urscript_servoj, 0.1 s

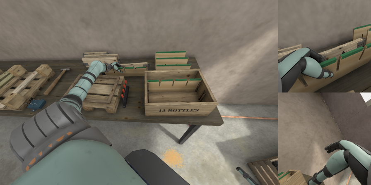R joints -33 12 -10 138 25 -5 57, 344 -189 949, 71 70 -12, 70 -66 27, 81, tips 13 -10 103, 18 89 104, 3 90 105. L joints 9 52 19 67 95 -50 17, 498 605 856, 44 -43 -79, -81 -57 -14, 1, tips 13 -25 107, 17 -38 99, 4 -39 98. Torso joints 249. Base. Head 40 46. Camera 113 54 1369, 44 45 -78, 64 -76 -8
servoj([-0.5694, 0.2105, -0.1809, 2.4137, 0.4421, -0.0881, 0.9966]) # right
rq_move(0) # right
set_thumb([0.013, -0.010, 0.103]) # right
set_index([0.018, 0.089, 0.104]) # right
set_middle([0.003, 0.090, 0.105]) # right
servoj([0.1537, 0.9162, 0.3348, 1.1672, 1.6513, -0.8698, 0.2954]) # left
rq_move(253) # left
set_thumb([0.013, -0.025, 0.107]) # left
set_index([0.017, -0.038, 0.099]) # left
set_middle([0.004, -0.039, 0.098]) # left
set_torso([0.249])
set_base([0.000, 0.000, 0.0000])
set_head([0.7005, 0.7990])

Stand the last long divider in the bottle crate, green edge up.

servoj([-0.5701, 0.2108, -0.1797, 2.4165, 0.4431, -0.0895, 0.9976]) # right
servoj([0.1363, 0.9560, 0.3631, 1.2373, 1.6346, -0.9212, 0.4003]) # left
rq_move(255) # left
set_thumb([0.014, -0.041, 0.103]) # left
set_index([0.016, -0.026, 0.090]) # left
set_middle([0.004, -0.033, 0.093]) # left
